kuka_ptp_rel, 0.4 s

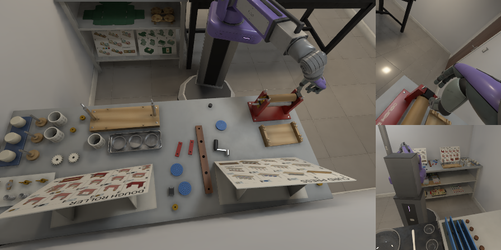R joints -30 95 87 37 -86 -77, 498 386 1049, 1 2 -100, -29 96 1, 34, tips 15 23 122, 24 72 123, 7 72 123, -8 31 78, -18 32 69. Torso joints 696. Base. Camera 1108 -139 1705, -44 0 -90, -15 99 7

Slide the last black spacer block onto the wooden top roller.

PTP_REL {A1 0.14, A2 2.65, A3 6.3, A4 -1.47, A5 0.29, A6 4.83}
GRIP(37.7)
SET_thumb({thumb_x -0.1, thumb_y -1.3, thumb_z 0.1})
SET_index({index_x 0.0, index_y 2.1, index_z 0.0})
SET_middle({middle_x 0.0, middle_y 2.1, middle_z 0.0})
